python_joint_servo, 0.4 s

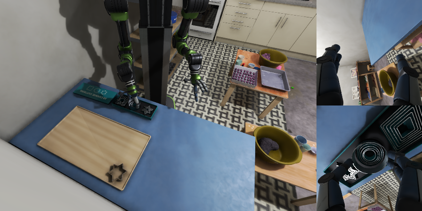R joints -7 -17 129 15 -75 159, 402 -154 857, 0 1 -100, -87 -49 -1, 78, tips 0 -47 146, 12 49 147, -12 48 147. L joints 9 -35 140 0 -73 -1, 422 274 941, 94 14 -32, -31 -5 -95, 126, tips 0 75 145, 12 -74 147, -12 -74 147. Torso joints 614. Base. Camera 1058 -22 1612, -64 3 -77, 3 100 1
right.servo_j([-0.117, -0.289, 2.249, 0.264, -1.305, 2.767])
right.gripper.move(0.078)
right.move_thumb(0.000, -0.047, 0.146)
right.move_index(0.012, 0.049, 0.147)
right.move_middle(-0.012, 0.048, 0.147)
left.servo_j([0.161, -0.613, 2.444, 0.007, -1.280, -0.013])
left.gripper.move(0.126)
left.move_thumb(0.000, 0.075, 0.145)
left.move_index(0.012, -0.074, 0.147)
left.move_middle(-0.012, -0.074, 0.147)
torso.move(0.614)
base.move(0.000, 0.000, 0.000)

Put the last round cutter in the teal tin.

right.servo_j([-0.117, -0.299, 2.217, 0.268, -1.264, 2.755])
right.gripper.move(0.064)
right.move_thumb(0.000, -0.041, 0.146)
right.move_index(0.012, 0.044, 0.147)
right.move_middle(-0.012, 0.041, 0.147)
